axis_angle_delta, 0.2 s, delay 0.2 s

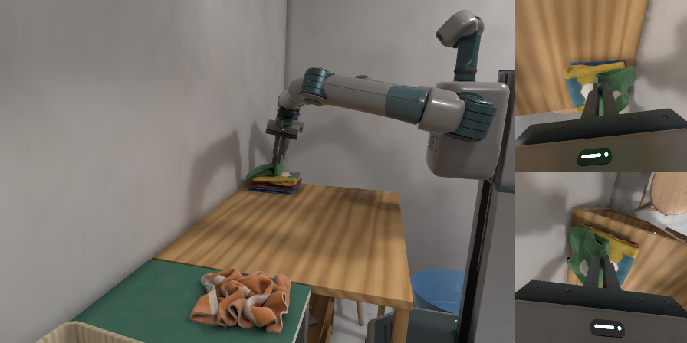R 712 -280 903, 18 21 -96, -97 -11 -21, 9. L 704 -156 904, 20 -19 -96, 97 15 18, 9. Base. Camera 320 1408 1254, 28 -93 -24, -96 -29 1

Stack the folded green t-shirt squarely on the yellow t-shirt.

right position: -2.4 0.0 -2.7; rotation: -0.06 1.00 0.06 4.9; gripper: 0.4
left position: -2.4 0.0 -2.6; rotation: -0.08 1.00 -0.06 5.0; gripper: 0.5
base: 0.0 0.0 0.0
